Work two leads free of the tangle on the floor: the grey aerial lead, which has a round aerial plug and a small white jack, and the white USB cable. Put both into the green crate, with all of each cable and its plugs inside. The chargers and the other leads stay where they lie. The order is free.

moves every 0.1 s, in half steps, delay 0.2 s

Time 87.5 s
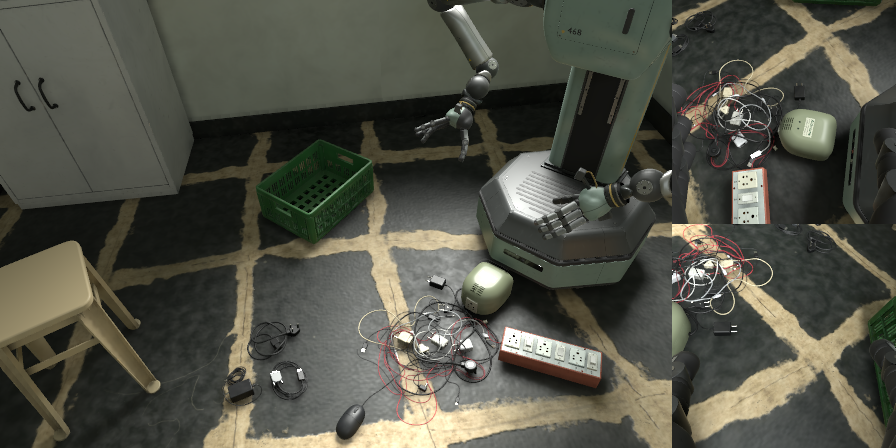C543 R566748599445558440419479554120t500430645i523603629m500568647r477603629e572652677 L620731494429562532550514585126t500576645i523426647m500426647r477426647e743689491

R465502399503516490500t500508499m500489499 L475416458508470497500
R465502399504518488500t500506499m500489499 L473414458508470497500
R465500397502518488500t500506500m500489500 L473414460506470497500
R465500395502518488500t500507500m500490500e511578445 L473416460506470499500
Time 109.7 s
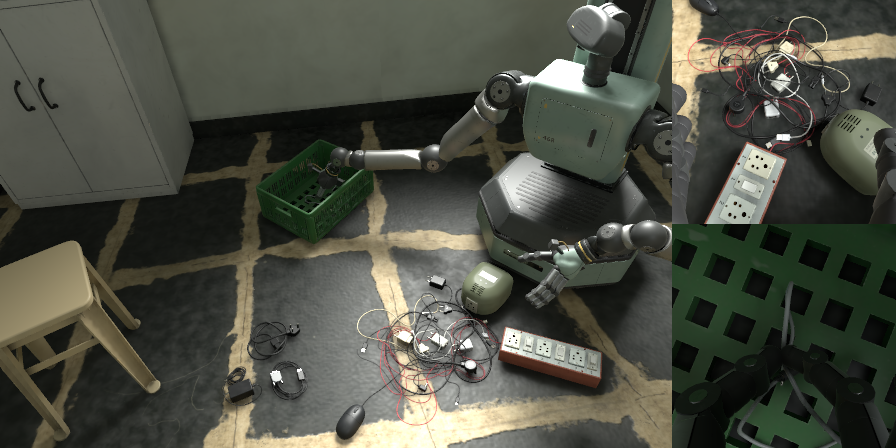C543 R448831650452587512524500597000t500490646i523588640m500504648r477588640e563772618 L607773474424564503505500600126t500576645i523426647m500426647r477426647e726761467

hold
hold
hold
hold
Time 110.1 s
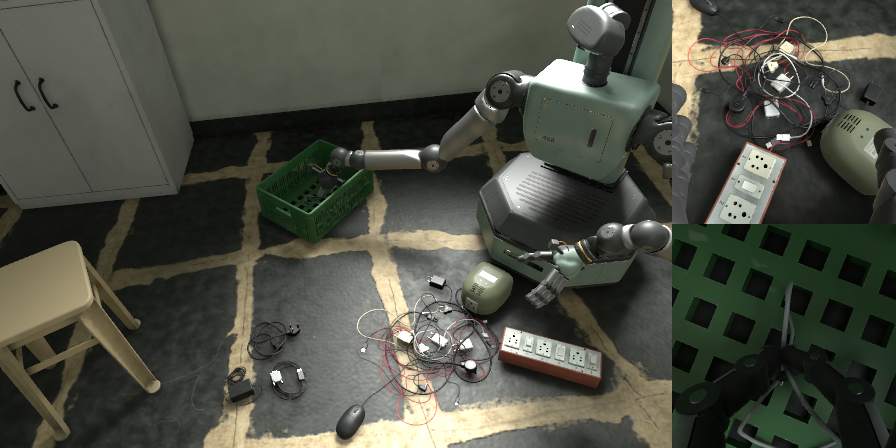C543 R448831650452587512524500597000t500490646i523588640m500504648r477588640e563772618 L607773474424564503505500600126t500576645i523426647m500426647r477426647e726761467

hold
Rt500505498i500502499m500493497r500502499
Rt500500499i500507496m500501498r500507496
Rt500494499i500510493m500509499r500510493
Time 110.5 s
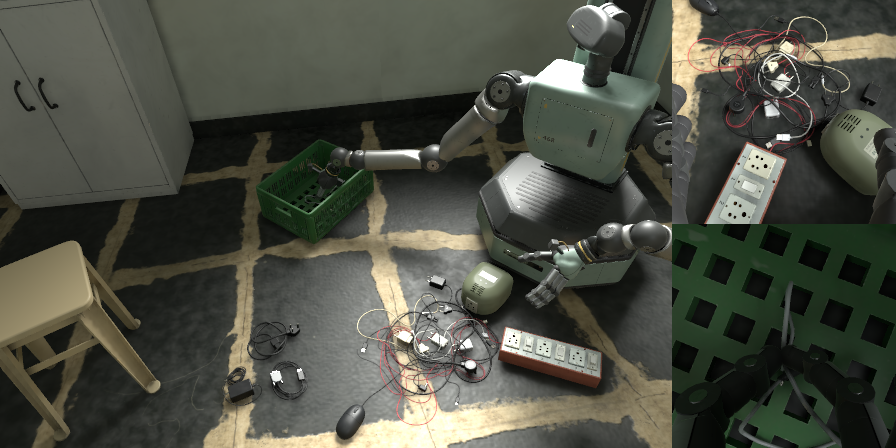C543 R448831650452587512524500597000t500490646i523588640m500504648r477588640e563772618 L607773474424564503505500600126t500576645i523426647m500426647r477426647e726761467

Rt500492499i500511491m500511499r500511491
Rt500492500i500509493m500510500r500509493
Rt500496500m500506500
Rm500502500
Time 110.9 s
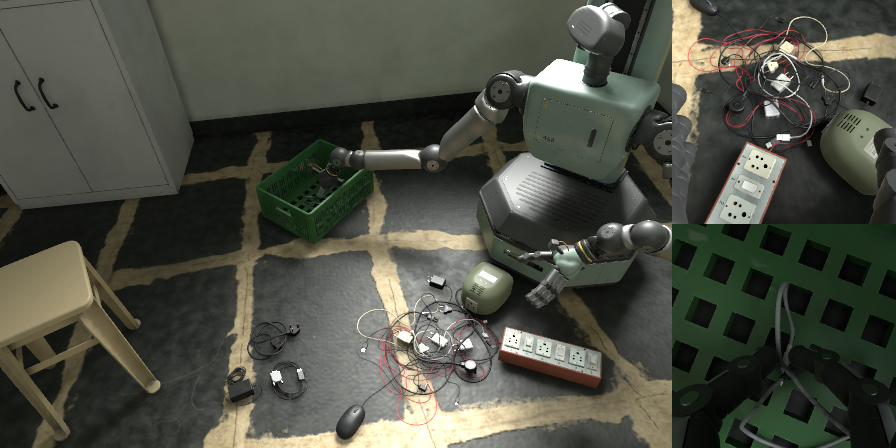C543 R448831650452587512524500597010t500485645i523598632m500513646r477598632e563772618 L607773474424564503505500600126t500576645i523426647m500426647r477426647e726761467

hold
hold
hold
hold
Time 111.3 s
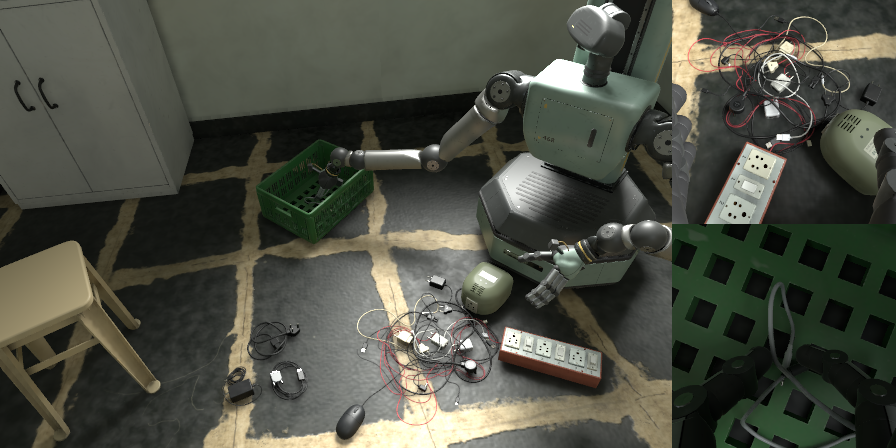C543 R448831650452587512524500597016t500482645i523603629m500516646r477603629e563772618 L607773474424564503505500600126t500576645i523426647m500426647r477426647e726761467

hold
hold
hold
hold
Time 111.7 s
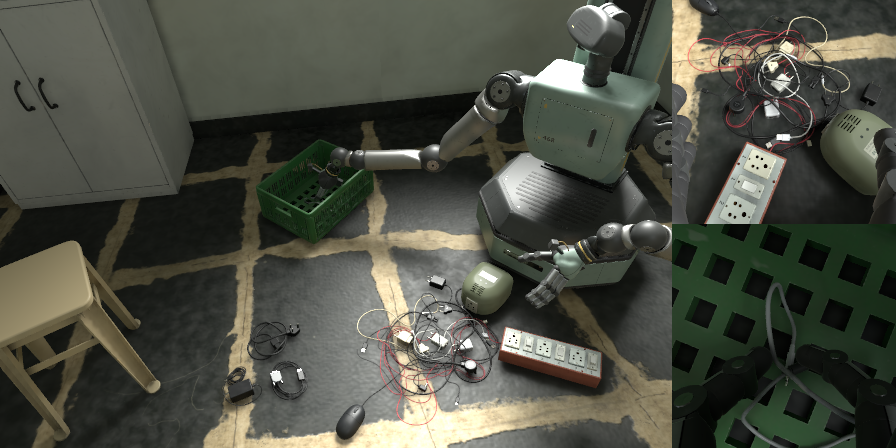C543 R448831650452587512524500597016t500482645i523603629m500516646r477603629e563772618 L607773474424564503505500600126t500576645i523426647m500426647r477426647e726761467

hold
hold
hold
hold
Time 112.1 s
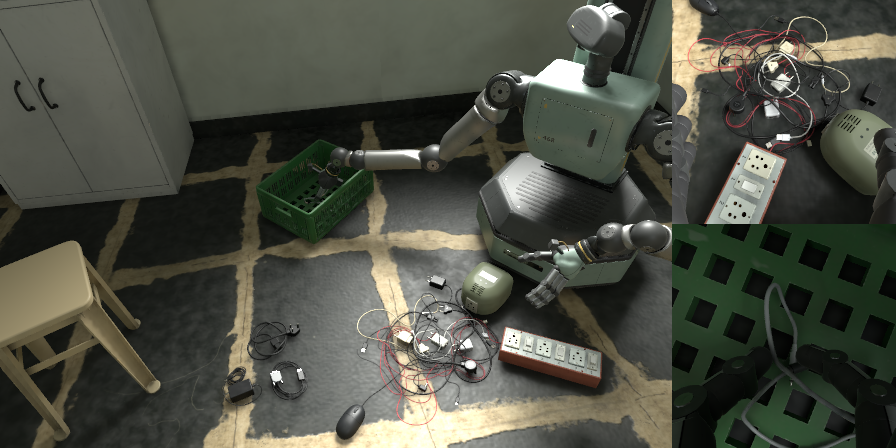C543 R448831650452587512524500597016t500482645i523603629m500516646r477603629e563772618 L607773474424564503505500600126t500576645i523426647m500426647r477426647e726761467

hold
hold
hold
hold
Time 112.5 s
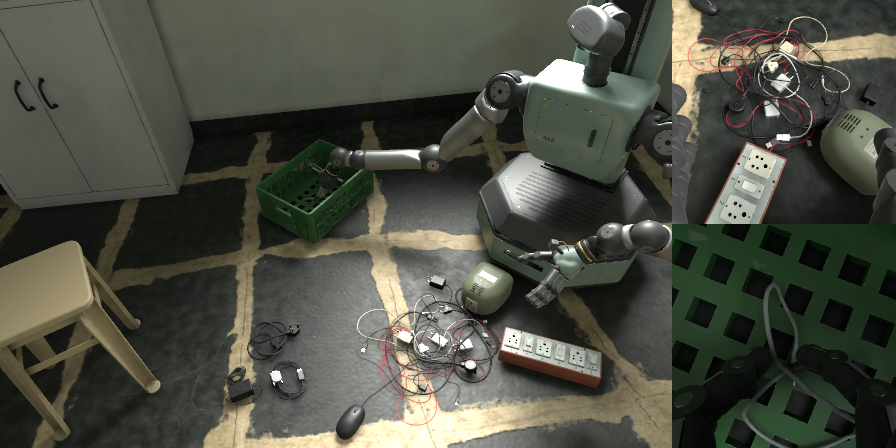C543 R448831650452587512524500597016t500482645i523603629m500516646r477603629e563772618 L607773474424564503505500600126t500576645i523426647m500426647r477426647e726761467

hold
hold
Re492496481
Re483492461
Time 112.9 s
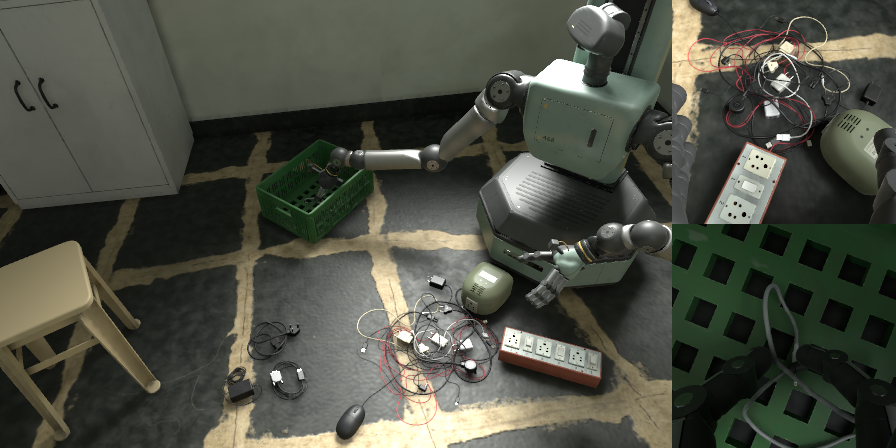C543 R448831650452587512524500597016t500482645i523603629m500516646r477603629e563772618 L607773474424564503505500600126t500576645i523426647m500426647r477426647e726761467

R500496498e478486455
R500496498e475480458
Re473476460
R500498498e471472462
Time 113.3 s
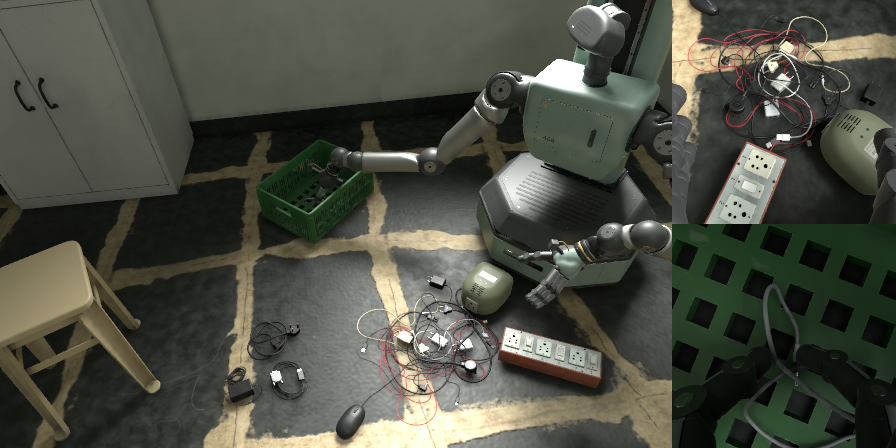C543 R448831650452587512524500597016t500482645i523603629m500516646r477603629e560770611 L607773474424564503505500600126t500576645i523426647m500426647r477426647e726761467

R498496500e466468465
R498494500500500500500e466462467
Re465458471
Re467456476
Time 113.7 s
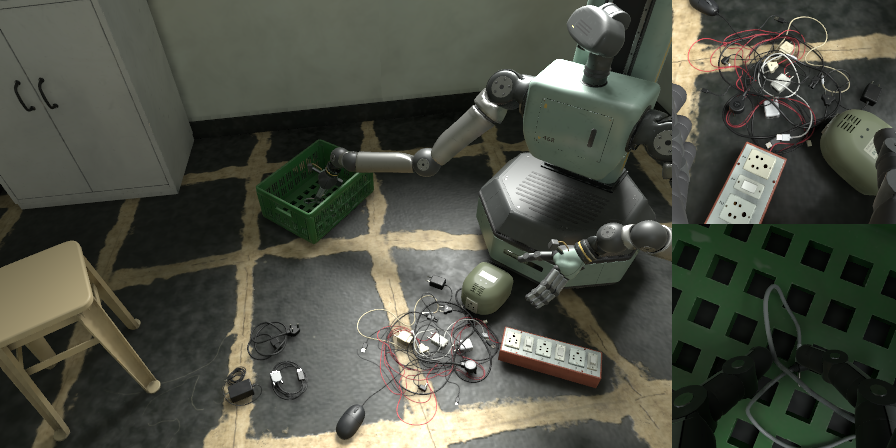C543 R448831650452587512525500597016t500482645i523603629m500516646r477603629e554764603 L607773474424564503505500600126t500576645i523426647m500426647r477426647e726761467

R500496498e466454481
R498496498e466450485
Re467448490
R500496500e469448494
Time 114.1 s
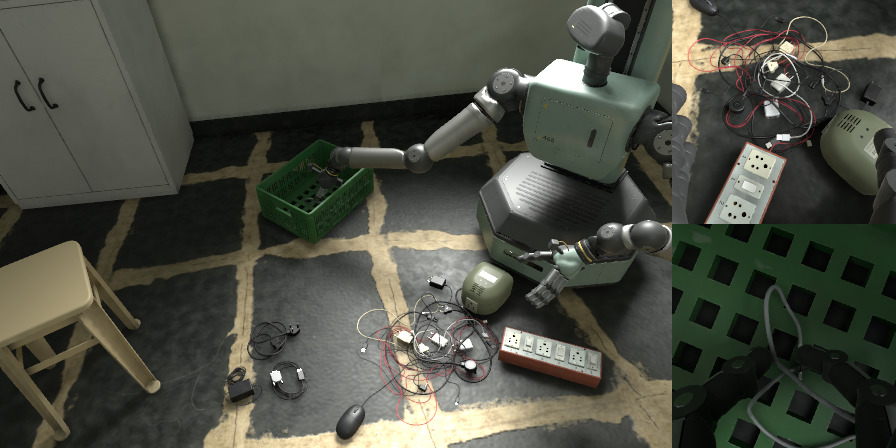C543 R449831650452587512525501597016t500482645i523603629m500516646r477603629e547755597 L607773474424564503505500600126t500576645i523426647m500426647r477426647e726761467

R498494500e470448498
Re473448503
R500494500e473446507
R500494500500498502500e474446511
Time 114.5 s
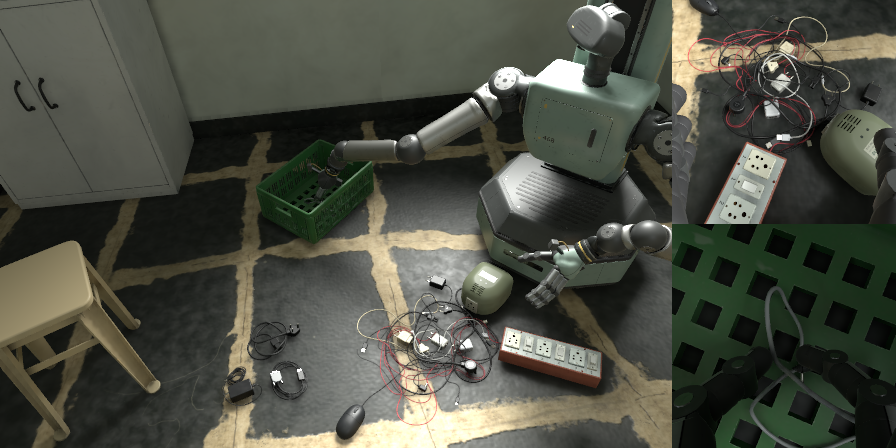C543 R448831650452587512525500597016t500482645i523603629m500516646r477603629e540744596 L607773474424564503505500600126t500576645i523426647m500426647r477426647e726761467

R498494502e478448515
Re481450520
R500478500e485454508
R500452500502498500500e490456487
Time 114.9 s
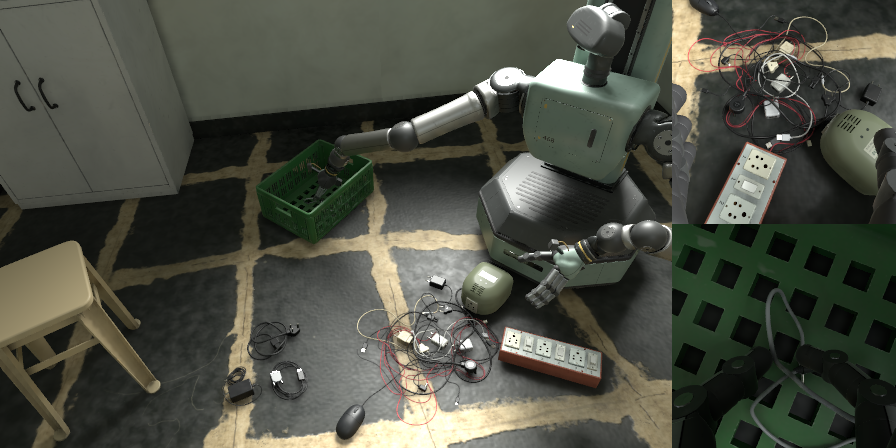C543 R448831650452587512524501597016t500482645i523603629m500516646r477603629e534732598 L607773474424564503505500600126t500576645i523426647m500426647r477426647e726761467

R500422502502496502500e492450471
R500400502501494504500e490440468
R500392500499492504500e494436471
R500388500500492502500e497436473
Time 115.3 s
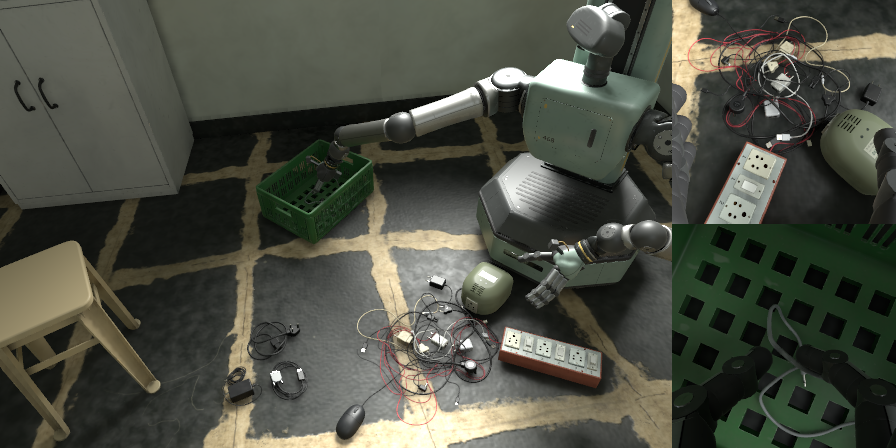C543 R449819650450586511522500597016t500482645i523603629m500516646r477603629e531722596 L607773474424564503505500600126t500576645i523426647m500426647r477426647e726761467

R503388494502492502500e499436474
R506390487501492504500
R515404466499488504500
R524420443499480504500
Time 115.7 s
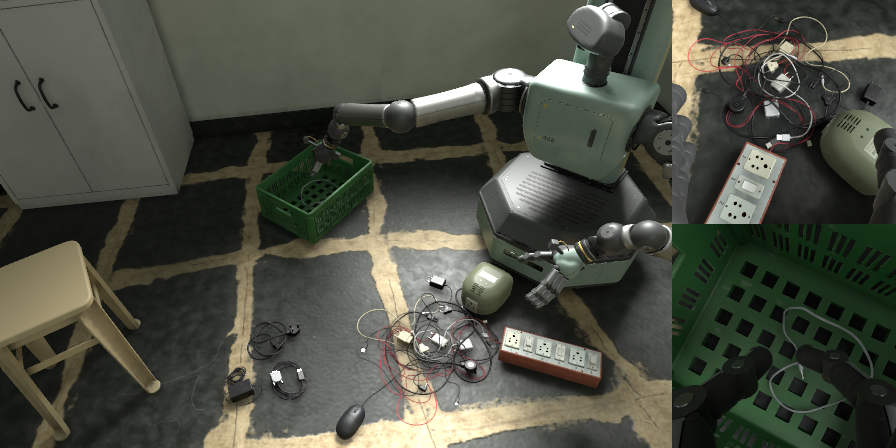C543 R449796649448585509516500599016t500482645i523603629m500516646r477603629e531708590 L607773474424564503505500600126t500576645i523426647m500426647r477426647e726761467

R533444420499476506500
R538470406499474506500
R541488400499472504500e529488433
R541496398498472504500e532490438
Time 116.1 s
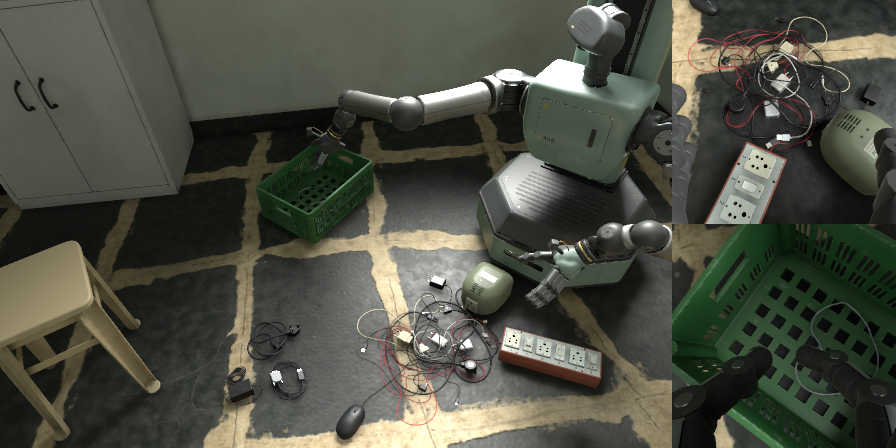C543 R454781634444583501502501600016t500482645i523603629m500516646r477603629e534698578 L607773474424564503505500600126t500576645i523426647m500426647r477426647e726761467

R542498396498474504500e532492440
R542498396498474504500e536496440
R541498398499474504500e538496442
R541500400499474504500e539494447
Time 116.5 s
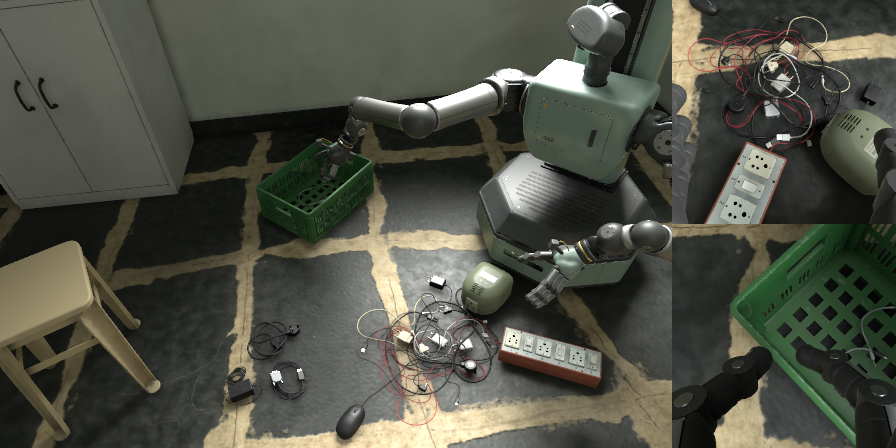C543 R463780612442581488482501598016t500482645i523603629m500516646r477603629e541696564 L607773474424564503505500600126t500576645i523426647m500426647r477426647e726761467

R541500400498474504500
R541504400498474504500
R543508399498474504500
R543508401498474504500e546494458
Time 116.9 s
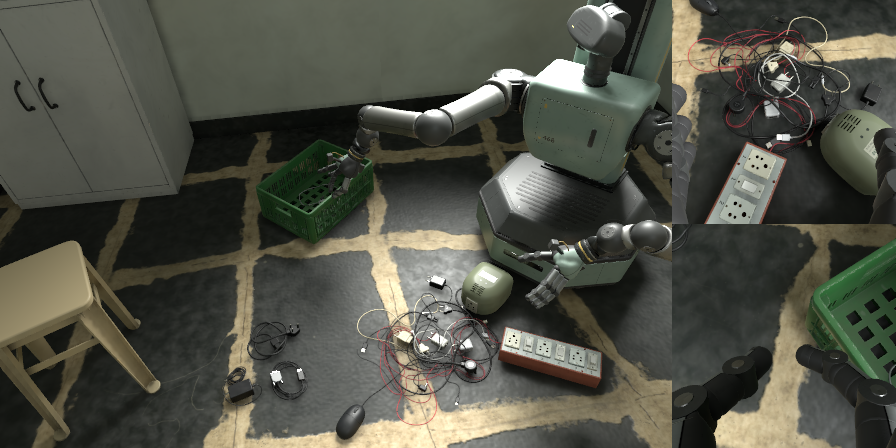C543 R472780590443579477463501593016t500482645i523603629m500516646r477603629e550695551 L607773474424564503505500600126t500576645i523426647m500426647r477426647e726761467

R543510403499472504500e543490463
R545514401501468506500e541498465
R547518405503466504500e543510465
R547518405503466504500e541514467
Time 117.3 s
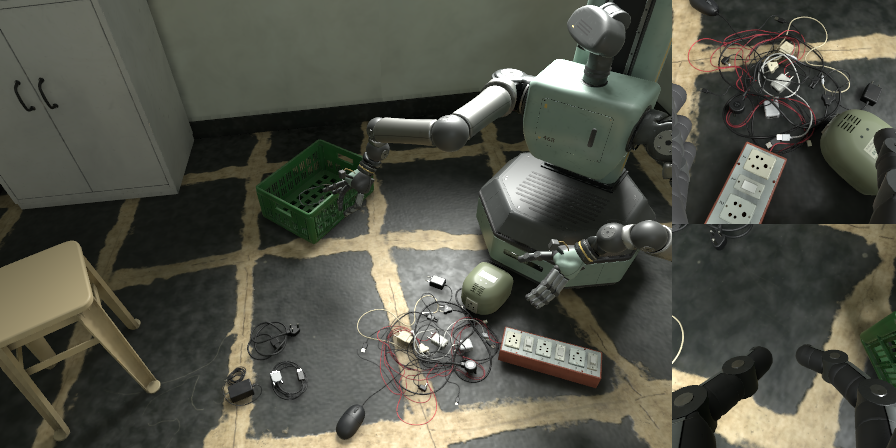C543 R481783568447577465444499583016t500482645i523603629m500516646r477603629e560694542 L607773474424564503505500600126t500576645i523426647m500426647r477426647e726761467

R549522403503464504500e544514469
R549526405503464504500e533500478
R546526407503464504500e533496482
R546526407503464506500e528496484
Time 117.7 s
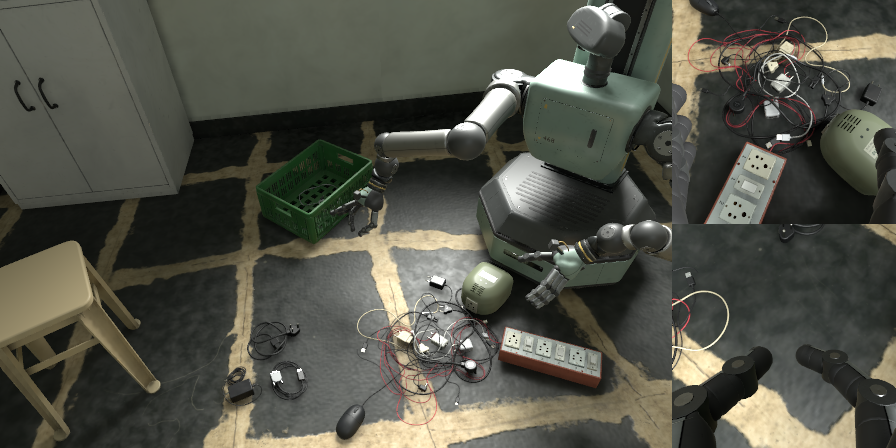C543 R492788547455577454425495566016t500482645i523603629m500516646r477603629e570696534 L607773474423564503505500600126t500576645i523426647m500426647r477426647e726761467

R548530409505464507500e526496485
R550530408503464504500e526500487
R548530407503464504500e521498491
R548530407505464505500e519500490
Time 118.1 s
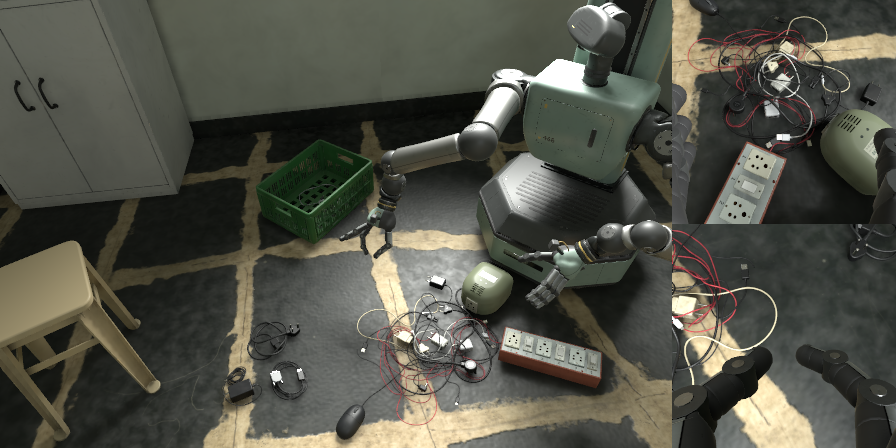C543 R502794526465577446410489543016t500482645i523603629m500516646r477603629e576695531 L607773474423564503505500600126t500576645i523426647m500426647r477426647e726761467

R548528407503464504500e521508491
R550530408503464504500e517510492
R548532409505464507500e509506495
R548534409503464506500e502510498
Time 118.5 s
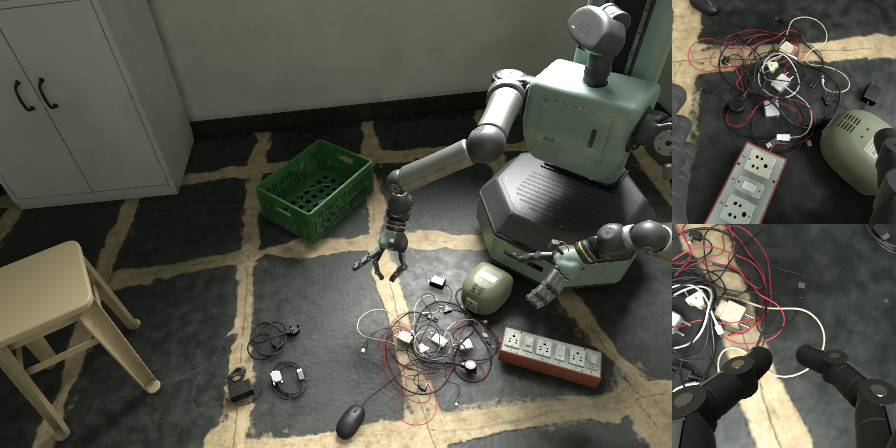C543 R513801506478577441403485517016t500482645i523603629m500516646r477603629e581695528 L607773474423564503505500600126t500576645i523426647m500426647r477426647e726761467

R545546415503468504500e500524500
R542556423503474504500e502538498
R541566429503480504500e502546496
R540574437503484504500e500552500
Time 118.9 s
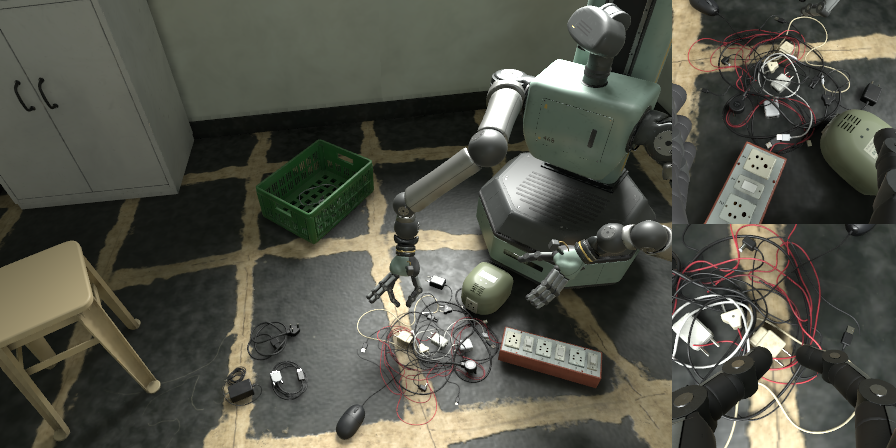C543 R523811487490579439402481491016t500482645i523603629m500516646r477603629e582698528 L607773474423564503505500600126t500576645i523426647m500426647r477426647e726761467

R533566450501488504500
R523552463501490504500
R513526477
R505510493
